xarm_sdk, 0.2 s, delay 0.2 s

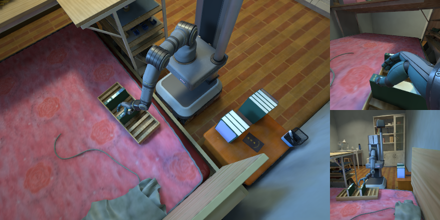R 579 -38 174, 71 -5 -70, 1 -100 7, 34, tips 13 16 104, 18 63 105, 4 62 105. Base. Camera 555 509 1135, -20 -35 -92, -77 64 -8
arm.set_servo_cartesian([579.3, -38.0, 173.7, 174.0, -45.1, 4.5])
arm.set_gripper_position(357)
arm.move_thumb(13.3, 16.0, 104.2)
arm.move_index(17.8, 62.5, 105.4)
arm.move_middle(3.5, 62.2, 104.9)
base.move(0.0, 0.0, 0.0)

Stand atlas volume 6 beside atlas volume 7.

arm.set_servo_cartesian([586.8, -37.5, 162.8, 174.0, -45.1, 4.6])
arm.move_thumb(13.1, 15.6, 104.2)
arm.move_index(17.8, 62.7, 105.4)
arm.move_middle(3.6, 62.3, 104.8)
